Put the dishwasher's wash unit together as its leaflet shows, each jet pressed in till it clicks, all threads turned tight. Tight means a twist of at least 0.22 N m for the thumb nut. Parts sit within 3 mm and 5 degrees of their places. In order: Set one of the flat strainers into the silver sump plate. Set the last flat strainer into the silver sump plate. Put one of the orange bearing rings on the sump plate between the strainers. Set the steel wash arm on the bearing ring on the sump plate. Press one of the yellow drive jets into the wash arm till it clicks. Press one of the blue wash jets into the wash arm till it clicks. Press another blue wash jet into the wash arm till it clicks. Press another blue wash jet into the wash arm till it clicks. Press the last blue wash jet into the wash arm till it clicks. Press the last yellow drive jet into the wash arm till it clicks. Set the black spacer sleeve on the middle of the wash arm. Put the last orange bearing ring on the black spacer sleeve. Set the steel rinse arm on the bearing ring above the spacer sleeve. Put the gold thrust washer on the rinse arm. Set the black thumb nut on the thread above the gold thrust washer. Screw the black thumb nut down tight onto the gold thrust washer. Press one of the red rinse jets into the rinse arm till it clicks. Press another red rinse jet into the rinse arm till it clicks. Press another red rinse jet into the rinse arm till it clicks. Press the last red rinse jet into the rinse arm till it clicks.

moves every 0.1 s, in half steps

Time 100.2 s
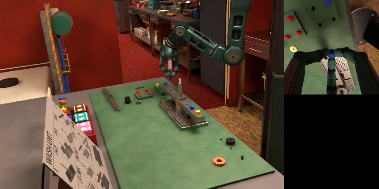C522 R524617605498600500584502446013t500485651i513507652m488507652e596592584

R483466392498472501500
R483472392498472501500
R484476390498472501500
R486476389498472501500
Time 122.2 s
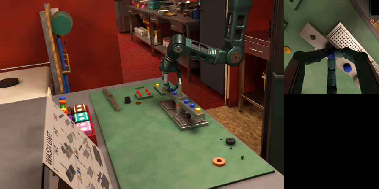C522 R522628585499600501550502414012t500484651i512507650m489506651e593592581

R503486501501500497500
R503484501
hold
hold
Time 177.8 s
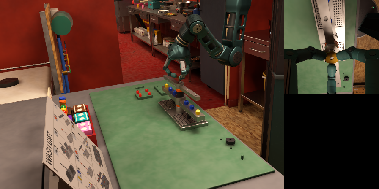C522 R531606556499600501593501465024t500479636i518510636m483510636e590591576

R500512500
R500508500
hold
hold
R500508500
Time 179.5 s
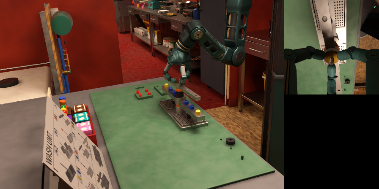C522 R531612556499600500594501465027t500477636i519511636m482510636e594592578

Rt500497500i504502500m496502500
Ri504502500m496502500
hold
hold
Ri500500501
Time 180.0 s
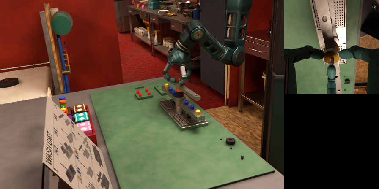C522 R531612556499600500594501465035t500474636i522513636m478513636e594592578

Rt500500501m499500501
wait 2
R500482500t500497500i503502500m497502500
R500466500
R500456500t500497500
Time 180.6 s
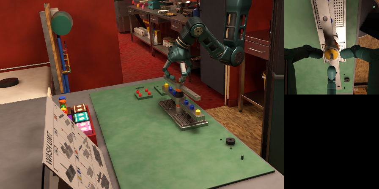C522 R531607556498600500593501465040t500472637i525514637m475514637e592591577

R500460500
R500474500
hold
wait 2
Rt500498502i502501502m498501502
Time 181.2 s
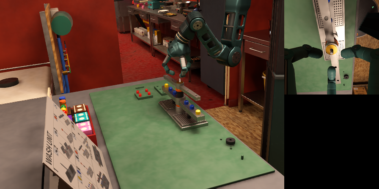C522 R531603556499600500594501465042t500471637i525515637m475515637e589591575

Rt500487511i512507511m488507511
Rt500469516i529517517m471517517
Rt500459513i538522513m462522513
Rt500463505i534519505m466519505
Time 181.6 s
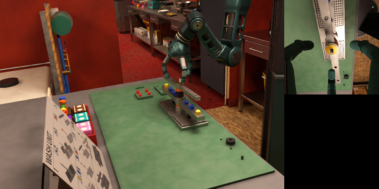C522 R531603556499600500594501465103t500441653i552530654m448530654e589591575

Rt500475500i521512499m479512499
hold
Rt500495499
hold
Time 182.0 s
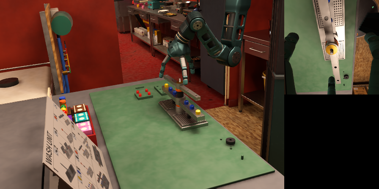C522 R531603556499600500594501465148t500416653i573542653m427542653e589591575

R505500491500496500500t500510500i495497500m505497500
R513498475500490500500t500513500i490495500m510494500
R523498458500482500500i491495499m510494499
R529498444500474500500t500507499i491495499m509495499
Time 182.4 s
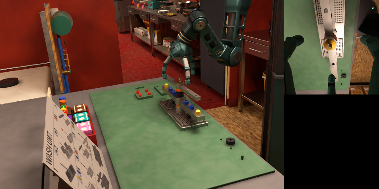C522 R533603551499600500596501471129t500428653i564537653m437537653e589591574

R537498432500468500500i491495500m509495500
R542500419500466500500t500504500i490494500m511494500
R548502408499468498500t500505500i489494500m511494500
R550506403499474498500t500507500i490494500m510494500
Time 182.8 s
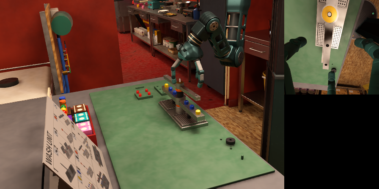C522 R541603535498600500600502493107t500434653i552530652m449530652e591590571

R551510400499480498500t500508500i490494500m510494500
R551514400499488498500t500508500i490494500m510494500
R551520400t500508500i490494500m510494500
R550526403497502499500t500509500i490494500m510494500
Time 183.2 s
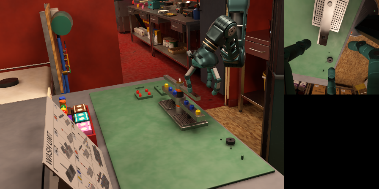C522 R552605515499600501600501503082t500444653i540523653m460523652e592589562

R550534407498510501500t500509500i490494500m510494500
R547544411500520500500t500511500i491495500m509495500
R544556419499524498500t500512500i495497500m504497500
R537566428497522499500t500512500i496498500m503498500
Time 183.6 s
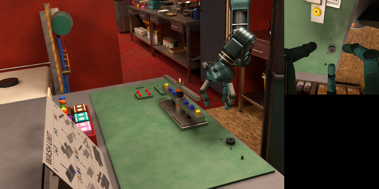C522 R562614496499600501600501492057t500457653i530517653m471517653e594586552

R530578442497512499500t500502500
R523590456497502499500t500503499i493496498m507496498
R516588471497496499500t500503500i499500500m501500500
R509576485500494500500t500505500
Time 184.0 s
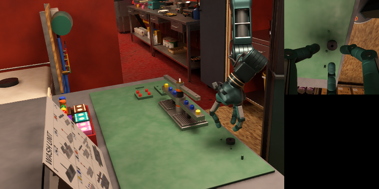C522 R567632486500600500599501488047t500463652i525515652m475515652e595585548

R502550495t500504500
R500522500497498499500t500502499i497498499m503498499
Rt500501500i501501500m499501500
R501500502
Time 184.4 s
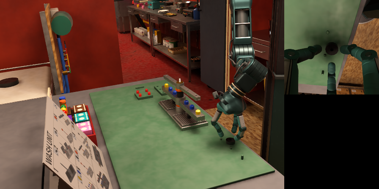C522 R567638486500600500599500490045t500467652i526515652m474515652e596585549

R500500500
hold
R500506500
R498520501503500501500
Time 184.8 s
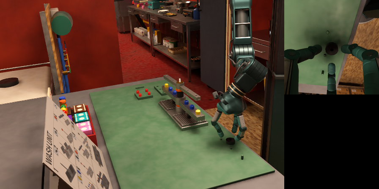C522 R567639486500600499599500490048t500467652i528516652m472516652e596585549

R499532503t500505500i496498500m504498500
R501536502
R501528502t500505500i496498500m504498500
R500514500t500505500i496498500m504498500
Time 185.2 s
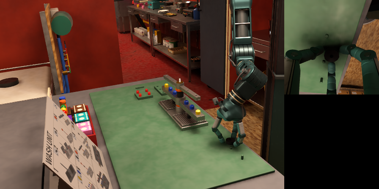C522 R567645486500600501599500490040t500472652i525514652m475514652e596585549

Rt500505500i496498500m504498500
Rt500505500i496498500m504498500
Rt500505500i496498500m504498500
Rt500505500i496498500m504498500
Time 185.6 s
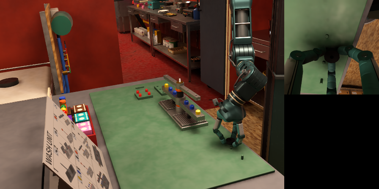C522 R567646486500600501599500490030t500478653i521512653m479512653e596585549

Rt500504498i495497498m505497498
Rt500511494i485491492m515492492
Rt500519490i476486485m524486485
Rt500521489i474485484m525485484
hold
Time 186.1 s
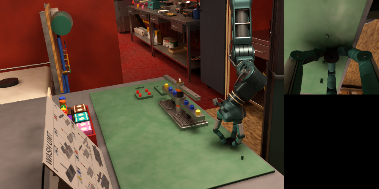C522 R567646486500600501599500490026t500479652i519511651m481511651e596585549

Ri476486485
hold
hold
R500476500500496500500
R500450500500492500500
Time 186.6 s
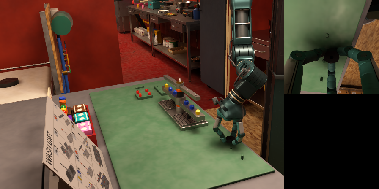C522 R567643486500600501600501491026t500479652i519511651m481511651e596585549

R500420500500486500500
R500402500500480500500
R500390500500476500500
R500388500500474500500
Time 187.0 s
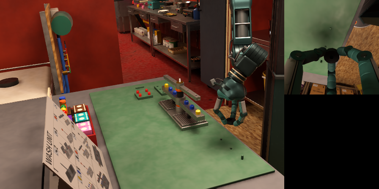C522 R567622486499600500600501506026t500479652i519511651m481511651e596585549

R500388500500476500500
R500394500502478499500
R500412500502480499500
R500434500502484499500
